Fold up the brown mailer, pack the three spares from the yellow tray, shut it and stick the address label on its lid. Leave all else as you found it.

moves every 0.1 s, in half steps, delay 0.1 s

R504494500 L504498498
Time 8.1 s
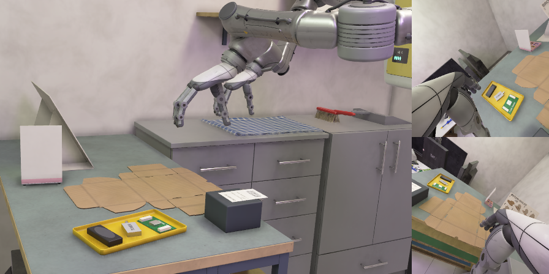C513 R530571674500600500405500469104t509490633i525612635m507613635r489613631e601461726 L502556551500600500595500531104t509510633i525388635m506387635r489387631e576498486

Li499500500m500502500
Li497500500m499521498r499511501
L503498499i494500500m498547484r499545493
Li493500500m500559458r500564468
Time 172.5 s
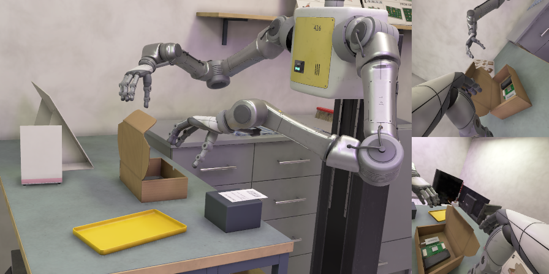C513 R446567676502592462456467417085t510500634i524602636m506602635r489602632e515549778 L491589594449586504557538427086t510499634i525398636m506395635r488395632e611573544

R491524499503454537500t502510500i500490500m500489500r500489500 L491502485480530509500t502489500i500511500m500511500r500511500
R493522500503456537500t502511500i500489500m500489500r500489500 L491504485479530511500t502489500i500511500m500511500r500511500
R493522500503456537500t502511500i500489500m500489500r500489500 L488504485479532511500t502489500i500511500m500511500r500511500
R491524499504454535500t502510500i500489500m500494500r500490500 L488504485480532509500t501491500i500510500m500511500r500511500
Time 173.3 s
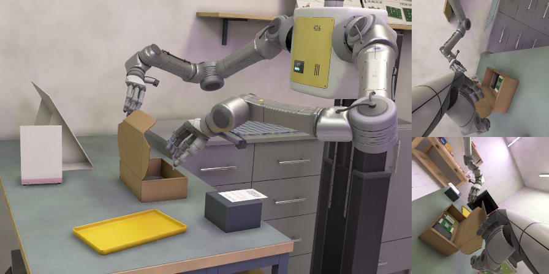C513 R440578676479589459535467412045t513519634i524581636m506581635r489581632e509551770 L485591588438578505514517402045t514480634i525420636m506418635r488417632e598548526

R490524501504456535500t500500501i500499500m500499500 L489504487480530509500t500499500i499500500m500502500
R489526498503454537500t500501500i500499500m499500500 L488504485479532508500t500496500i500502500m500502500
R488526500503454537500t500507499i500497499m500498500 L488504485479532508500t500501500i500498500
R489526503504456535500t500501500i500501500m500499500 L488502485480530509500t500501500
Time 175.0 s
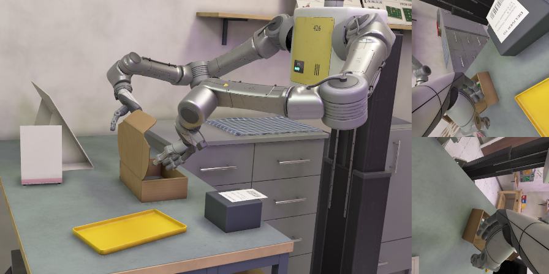C513 R431593676467569436594528481042t514522634i524580635m506580635r489580632e498550755 L476593580429569516454473415042t514478634i525420635m507420635r488419632e580536526

hold
R502498501
hold
hold
R505498468497500501500 L478500521499502502500
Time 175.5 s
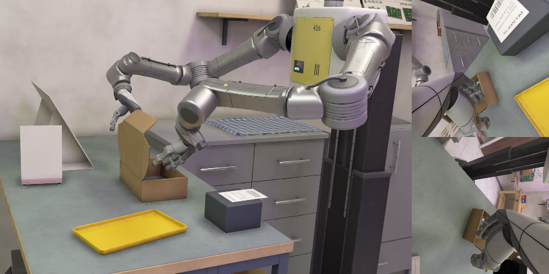C513 R431594676467569436594528481042t514522634i524580635m506580635r489580632e498550755 L476593580429569516454473415042t514478634i525420635m507420635r488419632e580536526

R508498437 L456500541499500502500
R514498431497506501500 L456500553501494503500
R519498446496512502500 L471500551501488503500
R526496453496516502500 L481498550500484504500
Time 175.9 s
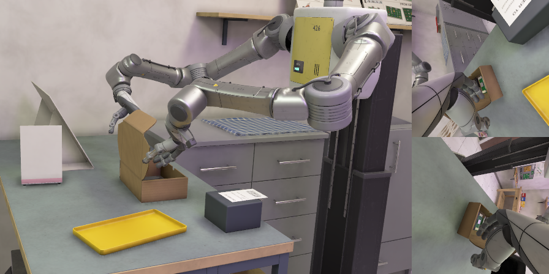C513 R432594665465568436594527478042t514522634i524580635m506580635r489580632e497551750 L468594587428568514456472414042t514478634i525420635m507420635r488419632e573538530

R528496458496518502500 L486494546500482504500
R523498470496524502500 L495498535502476504500
R518500485497532501500 L503500523502468504500
R515500495497536501500 L508500514502464504500
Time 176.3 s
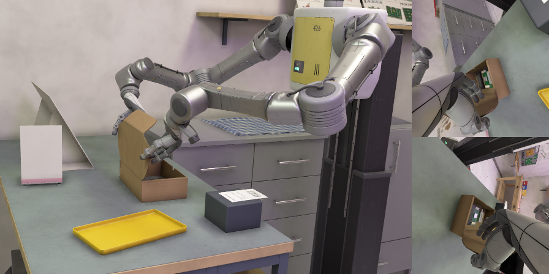C513 R436594658455567441589528463043t514521634i524580635m506580635r489580632e501557750 L465594595426567503471472409042t514478634i525420635m507420635r488419632e571541533

R516500496497536501500t500501500 L509500512502464504500
R516498496497534501500 L508500514502464504500
R515498495497534501500t500502500 L508498514501464503500
R516498493496534500500t501503500 L508498514501466503500t500496500i500502500m500501500r500501500
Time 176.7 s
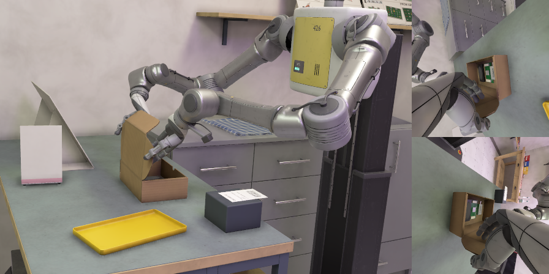C513 R438594657441566453577527442044t513520634i524580635m506580635r489580632e507562754 L466594597426566485496473404044t514480634i525420635m507420635r489419632e575550536

R516498493498532499500t501504500 L506498513502468501500t501491499i500504499m500502499
R516498493499530497500 L506498513503470499500t501486498i500506499m500503499r500502500
R516498493500530496500t501505499 L507498516504470498500t501487498i500505499
R516498493500530496500r499500499 L507498516502470497500t500491499
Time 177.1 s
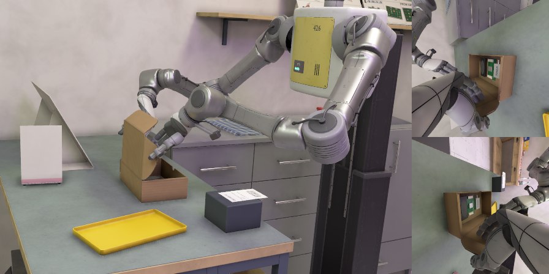C513 R441594657433567469560524424044t513520634i524580635m506580635r489580632e514569753 L468594599433567469519475405033t515474633i525426634m507423634r489421632e577562545

R516498493500528496500t501505499 L507498516502470497500t499505501i500495501m500498501r500499500
R516498493499528495500t500503500i500499500r500499500 L505498515505472499500t499507501
R515496491495526492500t500505500i500497500m500499500r500496500 L504498516510474499500t499507501
R515494491495526490500t500509499i500495499m500498500r500495501 L504496516513474498500
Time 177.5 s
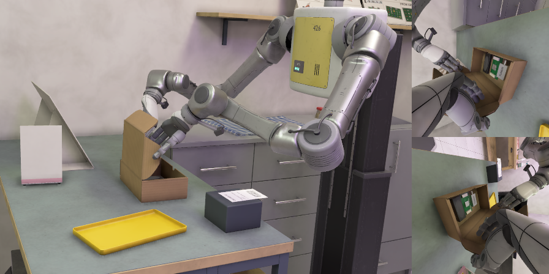C513 R443594656431570480546521414042t514521634i524579635m506580635r489579631e517573751 L468594601440570460535478409042t514480634i525422635m507421635r489420631e577567551

R513494489495524490500t500508499 L503494514513474498500
R513496489495524490500t500506499m500498500r500496500 L503496514511476497500
R513496489493524489500t499496501i500504501m500502501r500505500 L502494515513476498500t500497500
R517494487487524487500t499495501m500502500 L501492517520476503500t501496500
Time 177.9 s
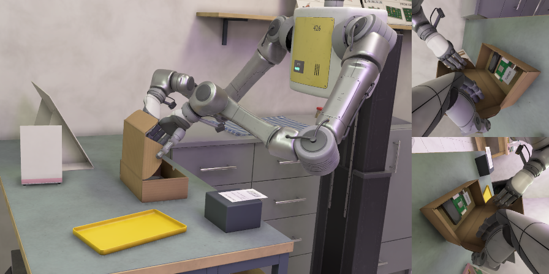C513 R445593655434574488532514406034t515526633i524575635m506577635r489574631e521578746 L469593604449574457551486415045t513482634i525421635m507421635r489420631e576573558

R517492484479524485500t499495501m500502500 L500492519525476506500t501495500
R517490484475524483500t500498500e532530463 L501490522528476508500t501495500
R518490483476520485500 L500490523526478511500t501495500
R525494475478502498500t500502500 L498494534517498518500
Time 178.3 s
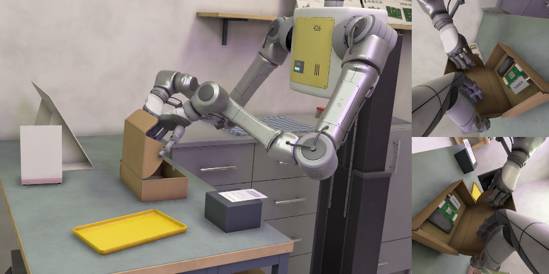C513 R449591651442580486515494401045t513518635i524579636m506579635r489579631e528585738 L468591609453580464566505425043t514480635i525421635m507421635r489420631e579581569

R528498470483488508500 L498498538505514519500t501496499
R510500492496496502500t501505499 L501500510500504504500t501495499
R489498522510514492500t501504499i500503500m500503500r500503500 L512498477500486488500t501496499i500499500m500499500r500499500
R506492548511516490500t500499499i500506500m500506500r500506500 L542492474503484488500t500501499i500495500m500495500r500496500
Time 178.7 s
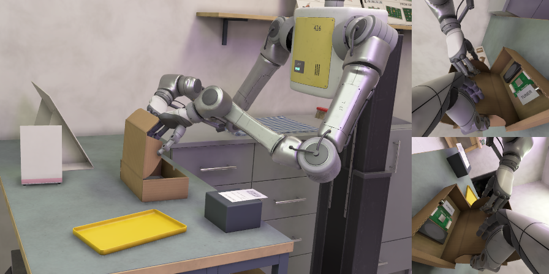C513 R451591649441579481517489402044t513519634i524579636m506580635r489580632e531586739 L468591612448578467564510424041t514478634i525421635m507421635r489420632e581582570

R535486561504506493500t499493499i500509500m500509500r500509500 L571486487502494492500t499507500i500492500m500492500r500492500
R543480564503498488500t498489499i500511500m500510500r500510500e512492549 L579482490509502489500t498512500i500489500m500489500r500490500
R528478557503494476500t498490500i500509500m500509500r500508500 L565480481516506482500t498513500i500490500m500490500r500490500
R505482545504490467500t499494501r500505500 L539482470522508476500
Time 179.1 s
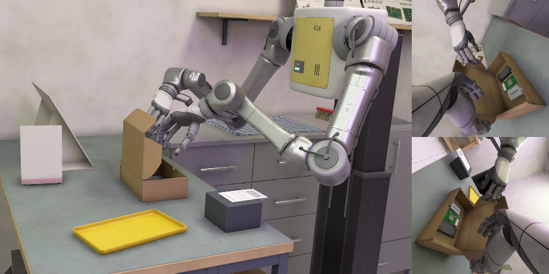C513 R457588662450585486513491401066t512510633i525592636m506591635r489592632e532584748 L483588608457585471567509426062t512488634i525409636m507409635r489409632e588582565

R486482538504490463500t500498501 L523484462527510472500t499504500
R479480539505490461500 L518482459528510470500
R482478538503490460500 L521478459527510472500
R483476539503490460500 L521476461528510473500
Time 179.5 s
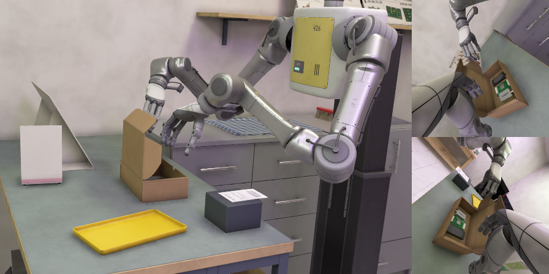C513 R455585670475596485518490402070t512508634i524593636m506594635r489594632e520574753 L487586601473596490563510423069t512492634i525407635m507407635r489406632e587575554

R482476538505490461500e440456494 L518478459528510473500
R471478529504490463500e437454480 L504478455526510473500
R457478516502490466500 L488476451524510477500
R444474503501494479500 L471474452517506484500
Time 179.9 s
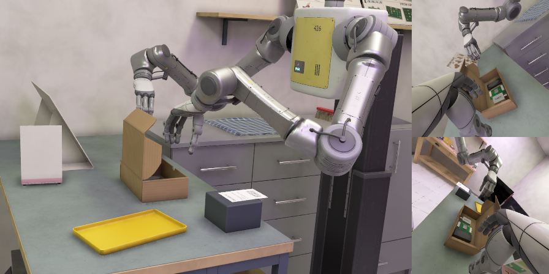C513 R451582676499599486521487403070t512508634i524594636m506594635r489594632e512568752 L489582595488599507560513421069t512492634i525407635m507407635r489406632e585569547

R438476495502500492500 L458476453507500493500
R440480487502514497500 L452480459504486498500
R446486481500526496500 L450486467505474496500
R456492476499534495500 L454494479506468494500
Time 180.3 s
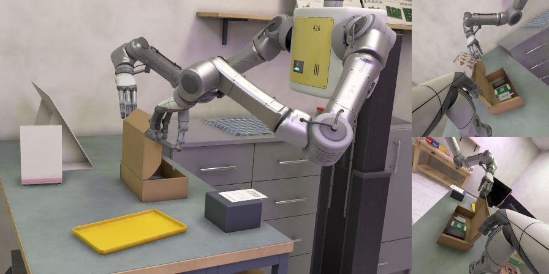C513 R438578674507599487516486402070t512508634i524594636m506594635r489594632e501559745 L479578586494599513564514425069t512492634i525407635m507407635r489406632e578562544

R466500472500536493500 L458500488505464496500e477510526
R478512463500534493500 L460510504505466496500
R490522454500530496500 L461522521504470498500
R509534440501518498500 L460532543503482499500
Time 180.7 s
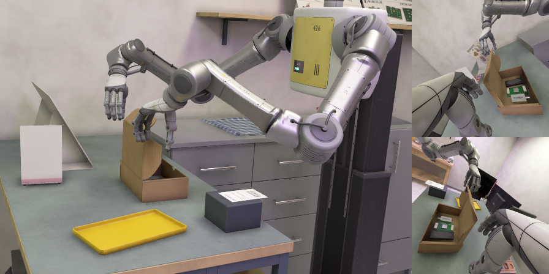C513 R431579668510598485492485401070t512508634i524594636m506594635r489594632e499559740 L470579585495599516581514443069t512492634i525407635m507407635r489406632e573563549

R522538434 L463540557
R519526453 L477526542
R511510481
hold
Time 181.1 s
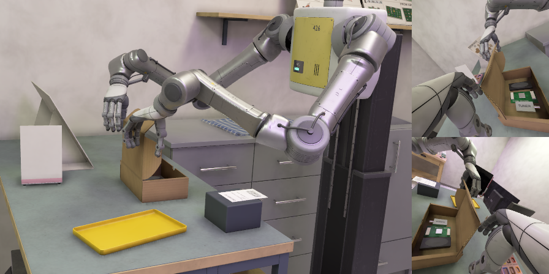C513 R433586657510598485486486402070t512508634i524594636m506594635r489594632e501563734 L463586593495598517584514447069t512492634i525407635m507406635r489406632e568566556

hold
L504500500
hold
hold
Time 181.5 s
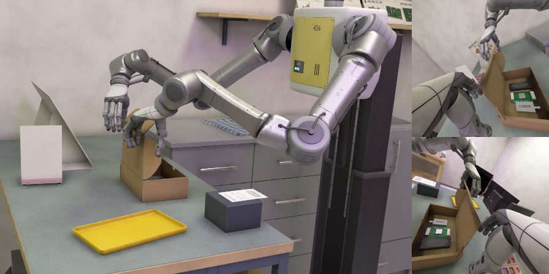C513 R434586657509598485486486402070t512508634i524594636m506594635r489594632e501564734 L463586594494598517584514447069t512492634i525407635m507406635r489406632e569567557

L503500499
L503500499
hold
hold
R509498489500504500500 L500496512500494500500
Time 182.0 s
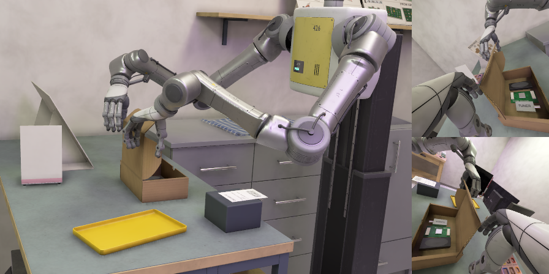C513 R434586657509598485486486402070t512508634i524594636m506594635r489594632e501564734 L463586593494598517584514447069t512492634i525407635m507406635r489406632e569567557

R514498478498508499500 L495496523501490498500
R518498474499508497500 L496496530503488499500
R518498474501508498500 L496496530503488499500
R519498476501510498500 L498498527503488499500
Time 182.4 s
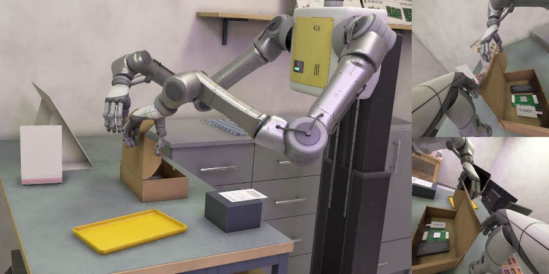C513 R436586654510598484482486403070t512508634i524594636m506594635r489594632e502565732 L462586597494598517587514452069t512492634i525407635m507406635r489406632e568568559

R520498482499512497500 L499498525503488499500
R526496485498518496500 L503496525504482498500
R531494484498524496500 L507494530504478498500
R538496481496516500500 L509494538502486504500
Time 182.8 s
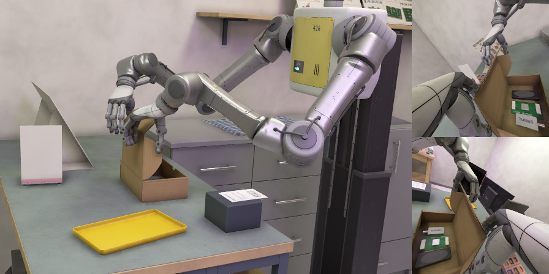C513 R439585649510598483473486405070t511507634i524594636m506594635r489594632e505569731 L462586603493598519591514462070t512492634i525407635m507406635r489406632e567571564

R539496479493506503500t500502500e528528489 L509496543500496507500
R528498484 L507498530t500498500
L504498512501500503500
hold
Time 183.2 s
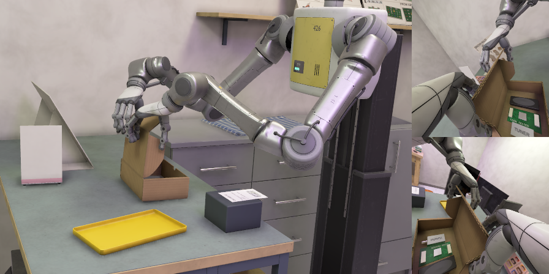C513 R446585646508597479466483408071t511507634i524594636m506594635r489594632e511574730 L463585610490598519593516468071t511494634i525407635m507406635r489406632e569575569

Rt501503499 Lt500497500
R505500499499500502500 L503500502501500503500
R517504506491498506500 L516506508501502510500t501496500
R530510512483496513500t501503500 L529512513500504519500
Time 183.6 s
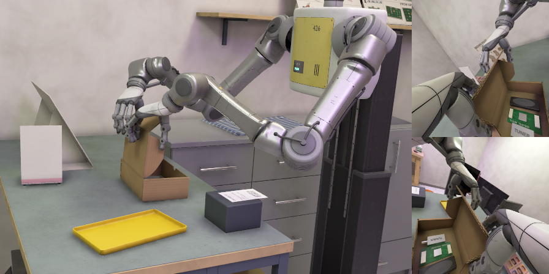C513 R446585646508597479466483408070t512507633i524594636m506594635r489594632e511575730 L463585610488597520593518468070t511493634i525407635m507406635r489406632e569575569

R537514516479496515500 L538514518500504526500
R539516517479496515500 L538516518500504526500
R531520514482494515500t500503501 L533520515500506523500
R526524511484492514500 L526524511501508522500
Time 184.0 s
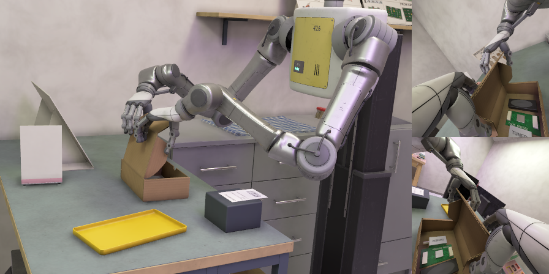C513 R453588648498594465472466410070t512508633i524594636m506594635r489594632e525583738 L469588614472594520587534465069t512492634i524406635m507406635r489406632e584584571

R522526511484490514500 L524526507499510521500
R522526511484490514500 L524528507499510521500i501501500
R525532513484484518500 L525532508497516524500
R525538513485478521500i501498499 L528540508493522526500
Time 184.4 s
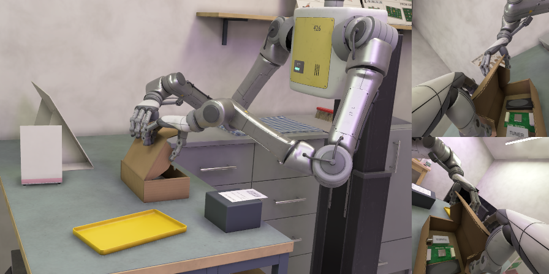C513 R457593650491588454483453413070t512509634i524595636m506594635r489594632e533586743 L473593616460589522579546459069t512492634i524405635m507406635r489406632e594587570

R520540513490474524500 L525540506487526525500t500498501
R514534511497472524500e500496512 L518536502484528518500i501502500
R507526511502478520500i501498500e490492508 L513526494484522511500
R502512513504486512500i501497501e488490509 L511516490487516506500i501503500
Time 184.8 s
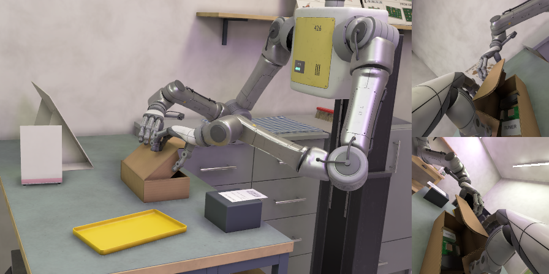C513 R460600652486584447504447415070t512508634i525595635m506594635r489594632e535586746 L477600617450584522563553443070t511493634i525405635m507406635r489406632e598584563

R497480517506494501500t500502500 L509506494t500497500i499504500m500501500r500502500
R495450520510502492500t500501500 Lt500495499i499505500m500502500r500505500
R492434516519514476500t500498500i499499500 Lt500496500r500505500
R493432507530522462500i499501500 Lt500503499i500502500m500499500r500498500
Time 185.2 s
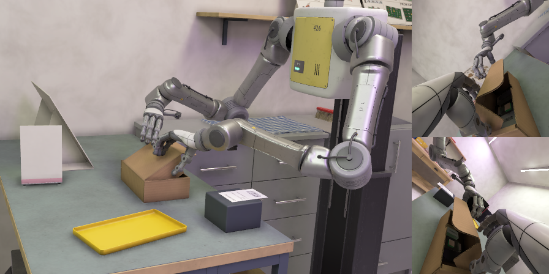C513 R459597656486586450510451413067t512510634i526592635m506594635r489594632e532583749 L478602616449584521557551436067t512489634i525405635m507407635r489408632e598581557

R498440496535528458500 L503500499
R506450487533534462500e448478473 Lt499504499i501503500
R515466479528546470500e476500462 Lt500502500i501503501
R525478471524554480500e498516454 Li501504501
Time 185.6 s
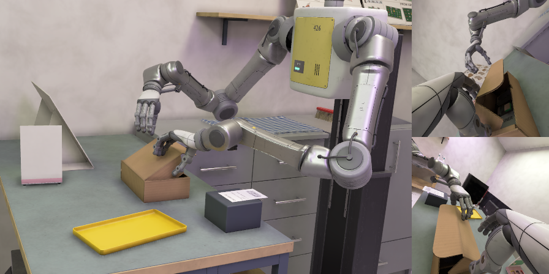C513 R459586657504596472482473406069t512509634i525593635m506594635r489594632e521577748 L478602616450584521557551436070t512492634i524404635m507407635r489406632e598581557

R535490463523558486500e508522444
R538496457522558487500e509524431 Lt500499500i501505500
R539498456523558489500e505520419
R536500456523558489500
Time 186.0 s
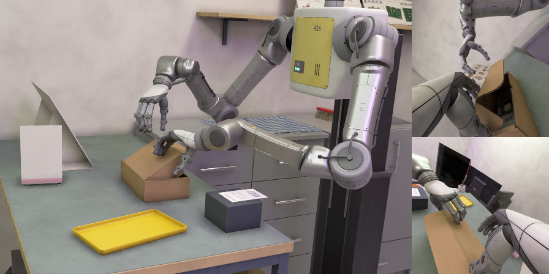C513 R465584651508599485443493418069t512509634i525593635m506594635r489594632e522581737 L478602616450584521557551436071t512493634i525405636m507406635r489406632e598581557

R533506462524558487500 Li500505500
R528516466522554487500
R522530476514534492500
R517540484 Li500505500
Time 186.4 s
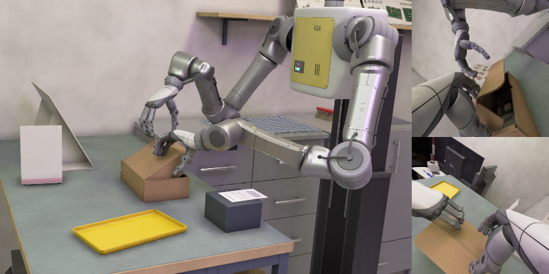C513 R471585643514599496415510449069t512509634i525593635m506594635r489594632e522583720 L478602615450584521558551436070t512492634i525405635m507406635r489406632e598581557

R510530495503502499500 Li500506500
hold
hold
R502500501
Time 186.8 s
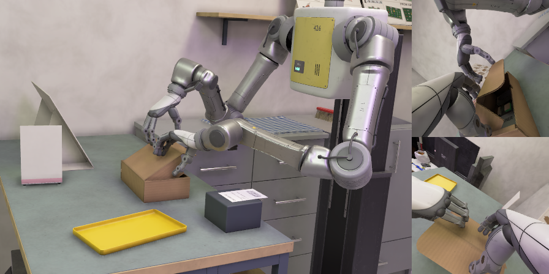C513 R473591641516599498412513454069t512509634i525593635m506594635r489594632e525585717 L478602615450584521558551436069t512492634i525406635m507406635r489406632e598581557

hold
Li501505501
hold
hold
Li500505500
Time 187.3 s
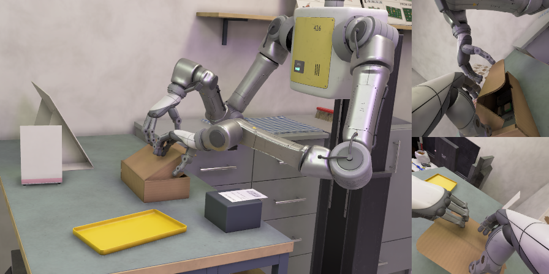C513 R473591641516599498412513454069t512509634i525593635m506594635r489594632e525585717 L478602615450584521558551436069t512492634i525407636m507406635r489406632e598581557

R501498503
hold
hold
R506508501498498503500
R508518502496498507500
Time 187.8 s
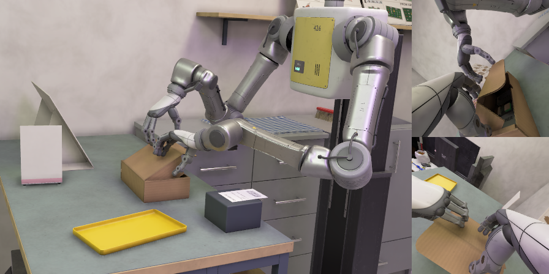C513 R473591641516599498412513454069t512509634i525593635m506594635r489594632e525585718 L478602615450584521557551436069t512492634i525407636m507406635r489406632e598581557

R510524504496498507500
R507522504496498507500 L501498498i500504499
R505516503497500505500 L489492484499498497500
R502506501497500505500 L476484471499496495500i500502499
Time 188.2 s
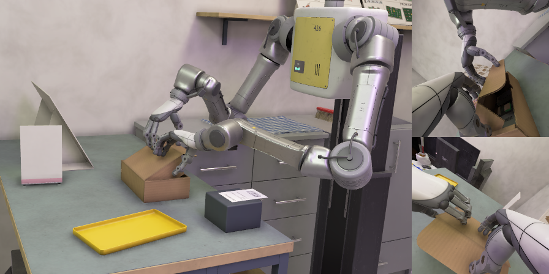C513 R474595642511599496412508453069t512508634i525593635m506594635r489594632e529587721 L478602615450584521558551436068t512492634i525408636m507406635r489406632e598581557

L465486465499490486500i500498500
R500502500498500503500 L462498467501484475500i500496500
R502502501 L458506469503480469500
R502502501498500503500 L457512471503478469500
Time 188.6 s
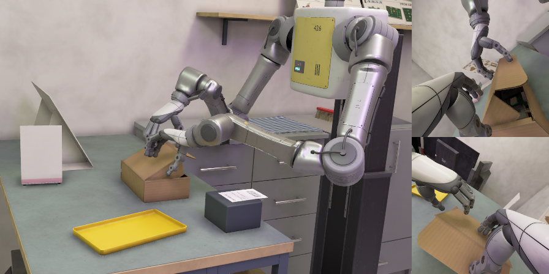C513 R474596641509599495412505453070t512508634i525593635m506594635r489594632e530588723 L472601608458589519567545440068t512492634i525409635m507406635r489406632e591578556

L460518473502478471500
R502500501496500502500 L462524477501478472500
R502500501 L469532486500484477500
R502502501498500503500 L477544495499490486500
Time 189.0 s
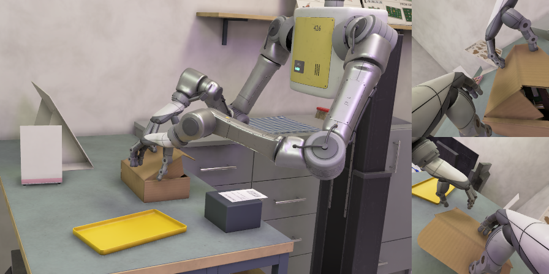C513 R473597641507600493412503453070t512508634i525593635m506594635r489594632e531588723 L464606603476596515583529453069t512492634i525407635m507406635r489406632e580576559

L486558508
R502502501498500503500 L496562514498498499500
L508542517
R502502501498500503500t500501499 L518514513
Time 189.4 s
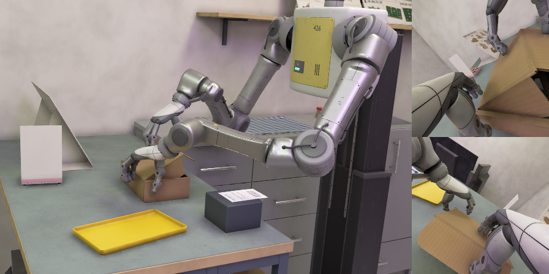C513 R473597641505600492412501453070t512508634i525593635m506594635r489594632e532589724 L460617603482597515587523456069t512492634i525407635m507406635r489406632e576577565

R497508498493500507500 L516500508
R491514495490500513500
R485516493490500513500t500502500 Li500500501
R481516493494500510500t500503501
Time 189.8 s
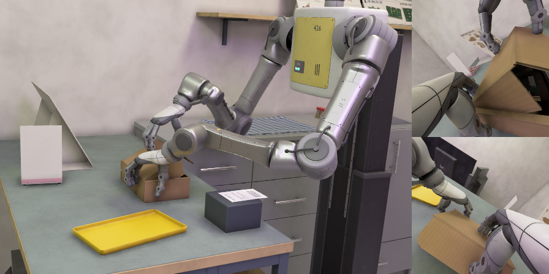C513 R472599641501599488412495453071t511507633i525593635m506594635r489594632e535590726 L463619605482597514587523457069t512492634i524406635m507406635r489406632e578578566

R479516492 Li501501501
R480514490t501505501 Li501502500
R485508493t501507501 Li501503500
Rt501509501
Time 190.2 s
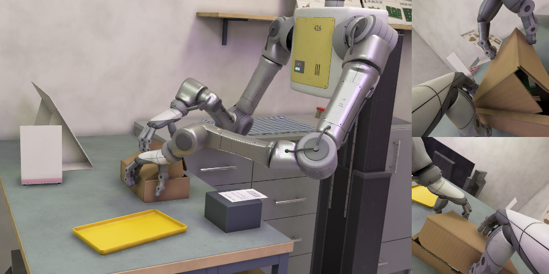C513 R468602639497599486412491453075t511503633i525593635m506594635r489594632e535590726 L463619605482597514587523457070t512492634i525405635m507406635r489406632e578578566

Rt502511501 Li501503500
Rt502512500
Rt502512500 Li501503500
Rt502512500 Li501503500
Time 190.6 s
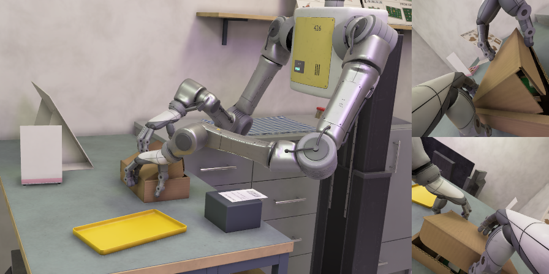C513 R468602639497599486412491453073t511505634i525593635m506594635r489594632e535590726 L462619605482597514587523457069t512492634i525405635m507406635r489406632e578578566

Rt502512500 Li501503500
Li501503500
R502504501496500502500
R503512502494498506500t502511500
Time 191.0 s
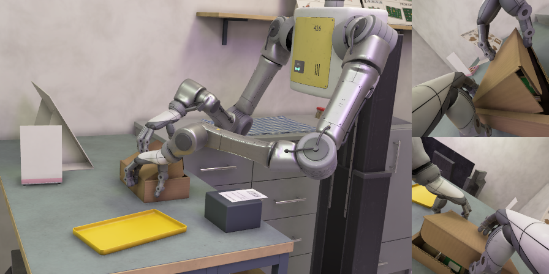C513 R467602639497599486412490453070t512507634i525593635m506594635r489594632e535590726 L462619605482597514587523457069t512492634i525406635m507406635r489406632e578578566

R507516504494498510500
R509514505495498509500 Li501503501
R510514506t501508501m500499500
R510514506t501506501
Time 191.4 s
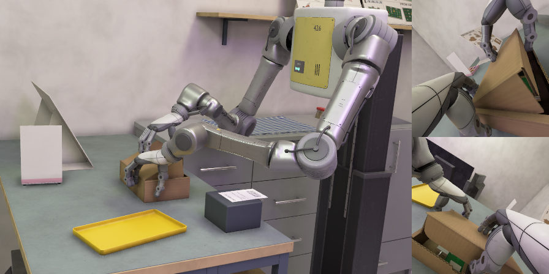C513 R469604639492598482414484452067t512511634i525593635m506596635r489594632e539591729 L462619605482597514587523457069t512492634i525406635m507406635r489406632e578578566

R509514505502498497500t501505501m500496501 Li501504500
R505510503511496490500t501504500m500494501
R503506502516496486500t500504500m500498501r500500499
R502506501518494483500t500506499i500496500m500497500r500499500
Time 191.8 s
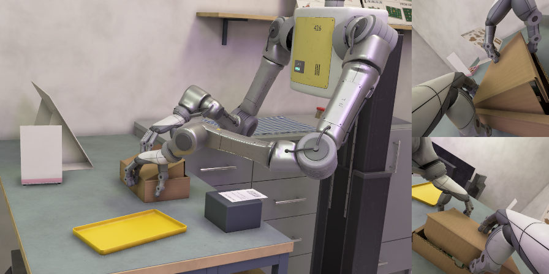C513 R470605640494599485414488450071t512510635i525595635m507599635r489594632e538591729 L462619605482597514587523457069t512492634i525406636m507406635r489406632e578578566

R510506506518494483500t500509499i500495500m500496500r500499500
R525506513513498482500t500511499i500494500r500498500
R535508516508500486500t500510499i499493500m500493500
R535508516506500490500t500509499i499492500m500491500r500498500
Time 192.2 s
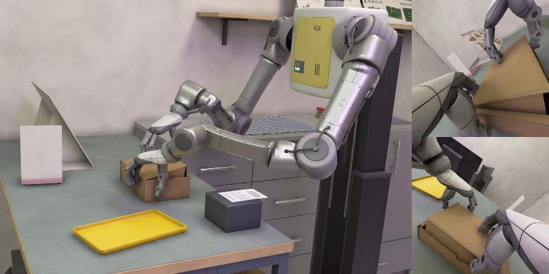C513 R473606642504600494415500447063t513517634i525591635m507600635r489593631e535590728 L462619605482597514587523457068t512492634i525408636m507406635r489406632e578578566

R532508517505500491500t498491500i500503500r500501500 Li500501500
R528510515504500493500t498488501i500506500m500495501r500502500
R522512511m500496501 Li500499499
R515518507501500498500t499495500i500503500
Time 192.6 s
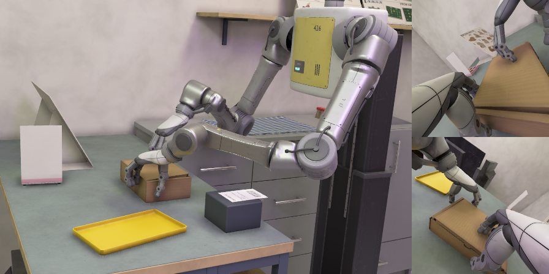C513 R478607645507600497415505447063t512513634i525591635m507595635r489593631e537590729 L463619605482597514587523457068t512492634i525409636m507406635r489406632e578578566

R507516504500500500500m499497501 Li500498500
hold
R503506502
hold
